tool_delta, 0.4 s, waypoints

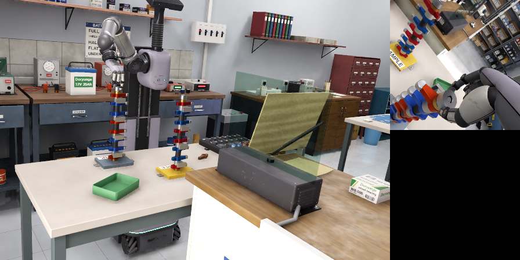R -303 243 1483, 0 100 0, 63 0 -78, 14, tips 11 20 104, 18 55 105, 6 38 52, -8 36 47. Base. Camera 586, 3 26 97, 100 -10 0

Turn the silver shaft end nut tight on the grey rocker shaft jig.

R502501500500500507486t508536484i502467482m500500500r500501500 B500500500
